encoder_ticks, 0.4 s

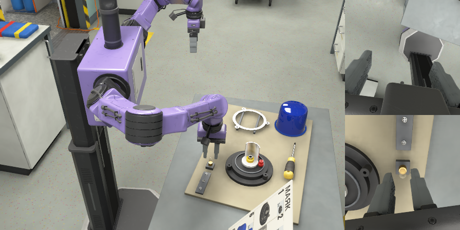R joints 128 53 44 126 78 79 131, 407 -210 934, 0 0 -100, -100 5 0, 27. L joints 133 81 78 135 -13 -135 108, 323 274 1114, 0 0 -100, 0 -100 0, 94. Torso joints 753. Base. Camera 388 -1187 1864, -9 79 -61, 100 9 -3
3504,2656,2553,3476,2938,2952,3543,27,3557,2966,2941,3581,1905,510,3276,94,753,0,0,2048

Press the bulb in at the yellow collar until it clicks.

3488,2656,2547,3476,2926,2934,3550,27,3556,2965,2941,3581,1905,511,3276,94,753,0,0,2048
